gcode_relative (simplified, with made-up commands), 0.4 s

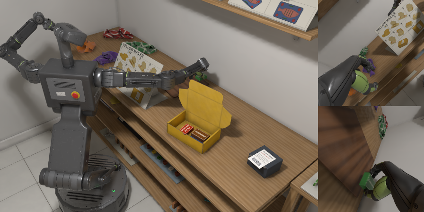R 441 -723 914, 37 -38 -84, 72 69 0, 41, tips 15 18 124, 24 74 125, 6 74 125, -10 41 57, -21 40 52. L 414 178 1124, 6 -11 -99, -54 83 -13, 40, tips 15 -19 124, 23 -74 125, 7 -74 125, -10 -40 66, -21 -39 60. Base. Camera -1346 -685 2022, 78 11 -61, 13 -99 0

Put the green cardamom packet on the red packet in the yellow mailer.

T1 G91 G1 X27.1 Y20.5 Z90.2 A0.0 B0.0 C0.0 S26.0
T1 M100 (ring) -0.9 1.4 -1.3
T1 M100 (little) -0.6 1.6 -0.3
T2 G91 G1 X0.1 Y0.0 Z0.0 A0.0 B0.0 C0.0 S39.6
